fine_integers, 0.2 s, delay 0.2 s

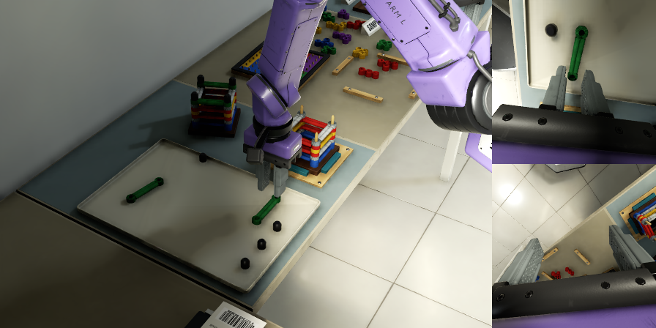R 359 8 1042, 0 0 -100, 0 100 0, 94. L 344 401 839, 0 -1 -100, 87 49 -1, 24. Base. Camera -454 886 1622, 69 -37 -62, -48 -88 0
35891,841,104156,-1,-31414,-7,9400,34418,40107,83859,15852,27031,-168,2439,0,0,0

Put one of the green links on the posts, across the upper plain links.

35868,754,104166,-1,-31415,-3,9400,33804,41349,82824,15881,27081,-20,2439,10,-2,-4
